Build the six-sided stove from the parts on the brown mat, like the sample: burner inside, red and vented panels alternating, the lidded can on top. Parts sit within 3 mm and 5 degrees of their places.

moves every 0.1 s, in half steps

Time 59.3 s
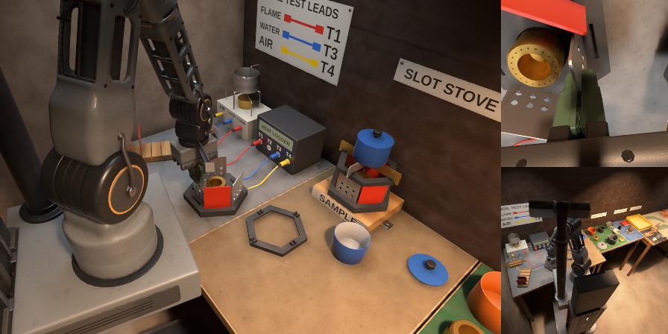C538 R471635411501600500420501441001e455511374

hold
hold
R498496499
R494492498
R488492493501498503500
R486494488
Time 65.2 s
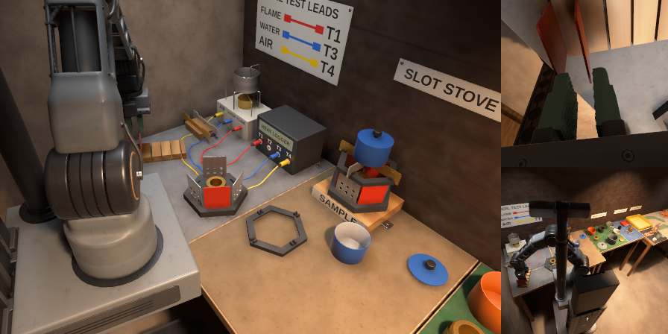C538 R423628454500600499597500524018e435520393

hold
hold
hold
hold
R501512509502500501497
R501524513502500501497
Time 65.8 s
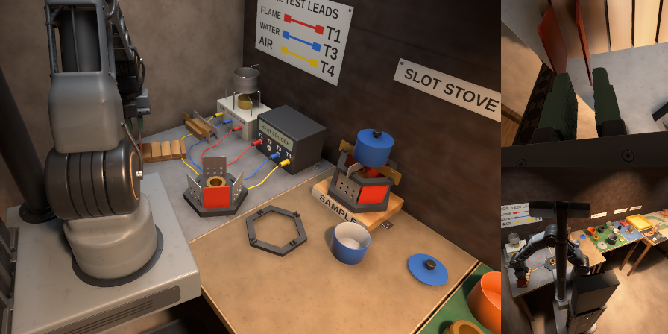C538 R423629454500600500597500524018e435521394

R502532512
R500532506
R499530502
R500524500
R500512500
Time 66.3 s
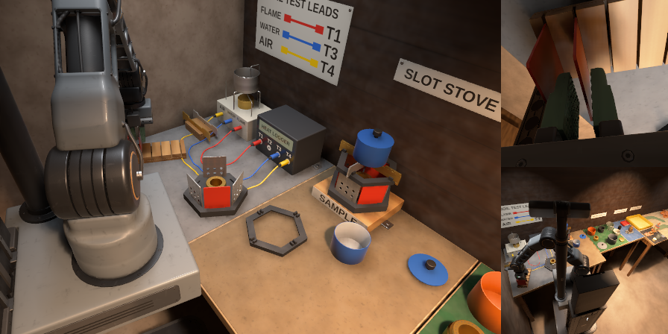C538 R423637456500600500597500524015e434525399

hold
R500500500
R500500500500500500485
hold
hold
hold
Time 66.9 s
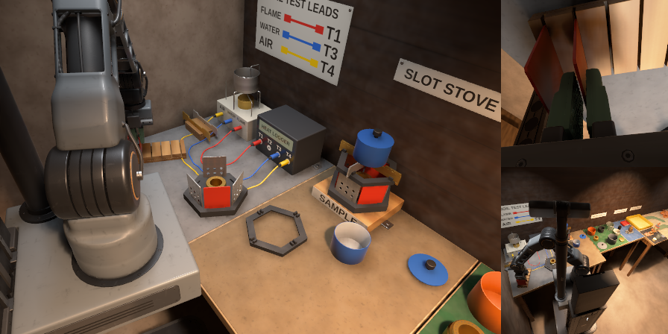C538 R423637456500600500597500524003e434526399

hold
hold
hold
hold
R500478500
R503456497
